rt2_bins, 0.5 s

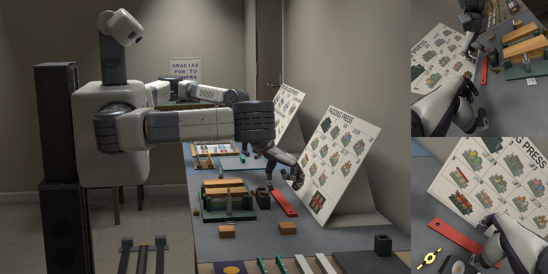R 536 7 854, 0 1 -100, 100 4 0, 59, tips 15 10 124, 24 83 125, 6 84 125, -10 40 66, -21 39 59. L 476 217 888, -1 -1 -100, -50 86 0, 17, tips 17 -24 106, 17 -70 108, 6 -43 75, -10 -41 66, -21 -39 60. Base. Camera 213 -1449 1328, 6 98 -21, 100 -7 -3

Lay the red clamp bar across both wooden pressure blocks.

0 128 128 117 126 130 128 144 128 137 128 128 121 128 128 120 128 128 128 128 128 128 128 128 128 128 128 128 128 210 128 128 128 128 128 128 128 128 128 128 128 128 128 128 128 128 128 128
